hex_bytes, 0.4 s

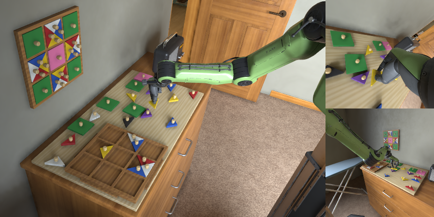R 42 718 986, 7 100 0, -28 2 96, 3, tips 15 33 124, 16 58 125, 6 44 71, -10 40 64. Base. Camera 802, 7 61 79, 99 -11 0

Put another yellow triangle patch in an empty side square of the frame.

A435327C18C37B149AFE98008008007FC7F3807800800800800800800800800800
